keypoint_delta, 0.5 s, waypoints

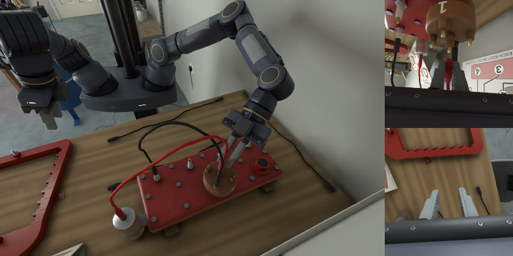R -364 360 342, -25 97 -4, -16 0 99, 34. L 80 415 249, -53 62 -58, 74 0 -67, 12. Base. Camera 628, -1 76 65, 100 1 0

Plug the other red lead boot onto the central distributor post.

R500500500 L505517506484489501502488485 B500500500
